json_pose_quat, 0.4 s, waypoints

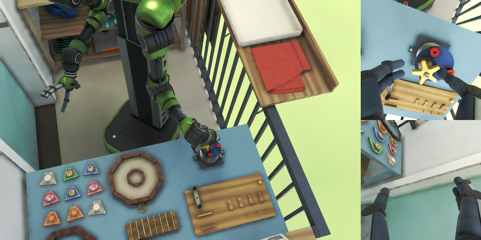R 391 -169 226, 99 7 -15, 16 -26 95, 126, tips 0 -75 146, 12 74 147, -12 74 147. L 185 551 135, 0 0 -100, -84 55 0, 62, tips 0 40 139, 12 -39 140, -12 -39 140. Base. Camera 811 724 1674, -40 -20 -89, -51 86 3
{"right": {"position": [0.391, -0.169, 0.226], "rotation": [0.378, 0.586, 0.479, 0.533], "gripper": 0.126, "thumb": [0.000, -0.075, 0.146], "index": [0.012, 0.074, 0.147], "middle": [-0.012, 0.074, 0.147]}, "left": {"position": [0.185, 0.551, 0.135], "rotation": [0.002, 0.477, -0.879, 0.000], "gripper": 0.062, "thumb": [0.000, 0.040, 0.139], "index": [0.012, -0.039, 0.140], "middle": [-0.012, -0.039, 0.140]}, "base": [0.000, 0.000, 0.000]}

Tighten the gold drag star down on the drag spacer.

{"left": {"position": [0.215, 0.555, 0.139], "gripper": 0.063}}
